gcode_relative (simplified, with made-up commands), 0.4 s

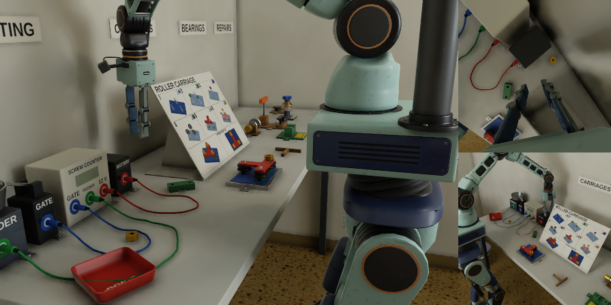R 607 -132 960, 6 -3 -100, 91 -41 7, 36. Base. Camera -19 826 1206, 34 -90 -28, -94 -35 -3

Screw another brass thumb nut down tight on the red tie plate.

G91 G1 X54.7 Y-5.2 Z-9.1 A-0.1 B-1.0 C9.2 S36.0
